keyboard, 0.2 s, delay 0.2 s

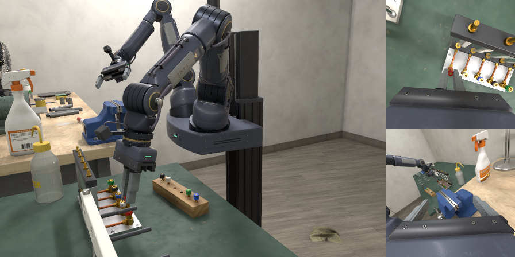R -333 135 1314, -2 34 -94, -96 27 11, 110. L -160 331 679, -20 97 -15, -63 -1 78, 13. Camera 411, -1 25 97, 100 4 0

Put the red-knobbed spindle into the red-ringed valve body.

L> z10
